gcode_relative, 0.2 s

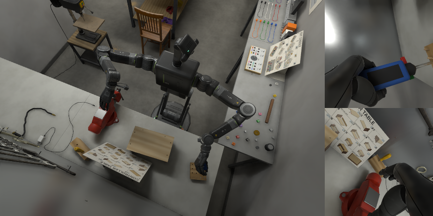R 402 -327 333, 0 -17 -98, 100 0 0, 96, tips 15 -12 123, 21 105 124, 4 106 125, -13 107 121, -28 104 102. L 548 441 217, 51 69 -52, -81 59 -1, 10, tips 15 -32 123, 21 -65 125, 4 -49 123, -12 -56 121, -28 -56 109. Base. Camera 710 220 1380, -37 -17 -91, -41 91 -1

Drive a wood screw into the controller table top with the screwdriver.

T1 G91 G1 X0.0 Y0.0 Z0.0 A0.0 B0.0 C0.0 S95.7
T2 G91 G1 X-2.4 Y-3.0 Z-4.6 A-0.4 B-0.4 C0.0 S0.0
